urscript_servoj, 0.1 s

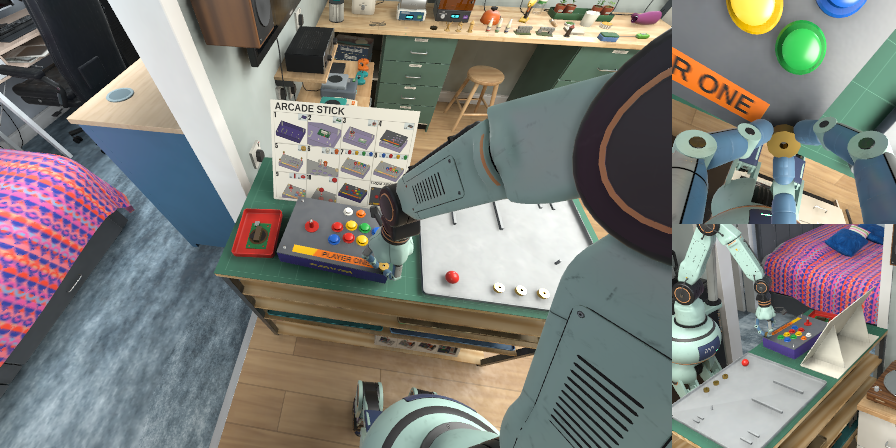R joints -21 16 128 -5 30 118, 336 137 76, 0 0 -100, -3 -100 0, 20, tips 0 -18 146, 15 9 146, -16 9 146. Torso joints 284. Base. Camera 43 220 673, 56 7 -83, 13 -99 0
servoj([-0.3728, 0.2821, 2.2262, -0.0923, 0.5166, 2.0556])
rq_move(219)
set_thumb([0.000, -0.018, 0.146])
set_index([0.015, 0.009, 0.146])
set_middle([-0.016, 0.009, 0.146])
set_torso([0.284])
set_base([0.000, 0.000, 0.0000])

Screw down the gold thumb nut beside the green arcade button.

servoj([-0.3713, 0.2799, 2.2301, -0.0927, 0.5147, 2.3307])
rq_move(216)
set_thumb([0.000, -0.020, 0.146])
set_index([0.017, 0.010, 0.146])
set_middle([-0.017, 0.010, 0.146])
